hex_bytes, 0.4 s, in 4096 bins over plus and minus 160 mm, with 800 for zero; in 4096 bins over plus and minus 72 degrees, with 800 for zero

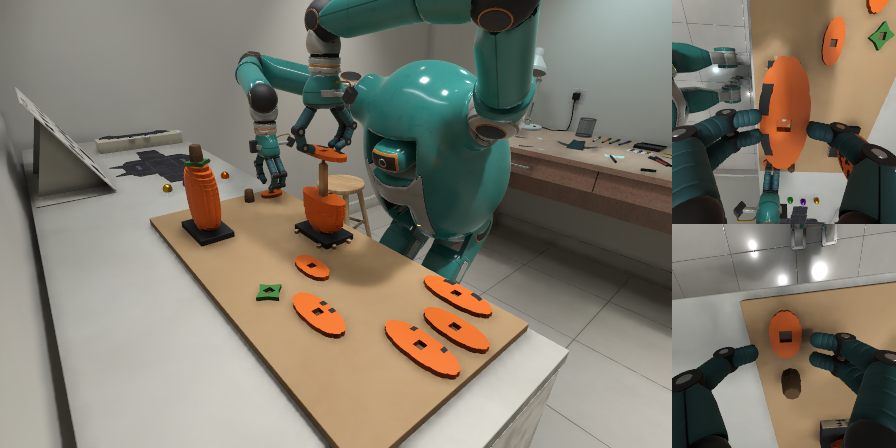R -181 362 975, 1 100 0, 58 0 -81, 51, tips 0 -35 132, 12 33 133, -12 34 133. L -22 199 741, -1 100 0, -78 -1 -63, 44, tips 0 31 130, 12 -30 131, -12 -30 131. Base. Camera 1206, 1 44 90, 100 -1 0

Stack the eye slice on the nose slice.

80080080080080080097B8008008008008008008008008007F37F8843800800800C4A800800800800800800800800800800800800
